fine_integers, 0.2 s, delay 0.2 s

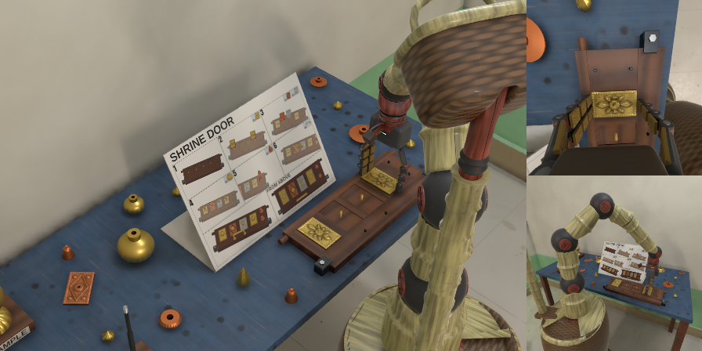R 305 -403 41, -1 6 -100, -98 21 2, 89. Base. Camera -198 1003 1422, 38 -62 -69, -85 -52 1
30474,-40276,4074,-19573,24216,768,8934,0,0,0

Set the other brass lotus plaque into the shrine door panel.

30368,-40187,3697,-19674,24335,133,7966,14,-23,-1
